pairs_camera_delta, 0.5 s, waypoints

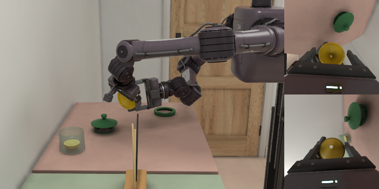R -51 11 1361, -96 19 -20, 15 97 19, 88. L -60 16 1338, 4 47 88, -78 -53 33, 106. Base. Camera 1406, 0 -96 -28

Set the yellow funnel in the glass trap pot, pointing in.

R: position x=+0 y=+0 z=+0 grip=-4 | L: position x=+0 y=+0 z=+0 rotation rx=+0.1 ry=+0.5 rz=+0.1 grip=-20
